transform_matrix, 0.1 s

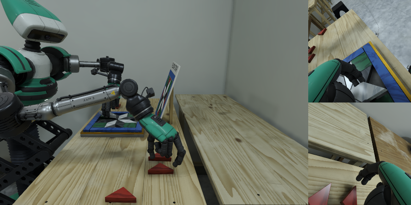R 680 -421 844, 0 0 -100, 91 -41 0, 58, tips 15 10 124, 24 83 125, 7 83 125, -10 40 65, -21 39 59. L 430 -51 858, -9 9 -99, -1 100 9, 33, tips 15 -23 124, 24 -71 125, 6 -71 125, -10 -43 56, -22 -42 51. Base. Camera 652 -926 1155, -1 96 -27, 100 1 0
right matrix: 0.412 0.911 -0.004 0.680 0.911 -0.412 -0.004 -0.421 -0.005 -0.002 -1.000 0.844; gripper: 0.058; thumb: 0.015 0.010 0.124; index: 0.024 0.083 0.125; middle: 0.007 0.083 0.125; ring: -0.010 0.040 0.065; little: -0.021 0.039 0.059
left matrix: -0.996 -0.008 -0.090 0.430 -0.016 0.996 0.087 -0.051 0.089 0.089 -0.992 0.858; gripper: 0.033; thumb: 0.015 -0.023 0.124; index: 0.024 -0.071 0.125; middle: 0.006 -0.071 0.125; ring: -0.010 -0.043 0.056; little: -0.022 -0.042 0.051
base: 0.000 0.000 0.000

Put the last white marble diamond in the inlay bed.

right matrix: 0.412 0.911 -0.004 0.679 0.911 -0.412 -0.004 -0.421 -0.005 -0.002 -1.000 0.840; index: 0.024 0.084 0.125; little: -0.021 0.039 0.060
left matrix: -0.996 0.000 -0.087 0.430 -0.007 0.997 0.080 -0.051 0.087 0.080 -0.993 0.857; gripper: 0.018; thumb: 0.016 -0.036 0.121; index: 0.023 -0.063 0.124; middle: 0.006 -0.063 0.123; ring: -0.011 -0.044 0.055; little: -0.021 -0.042 0.050
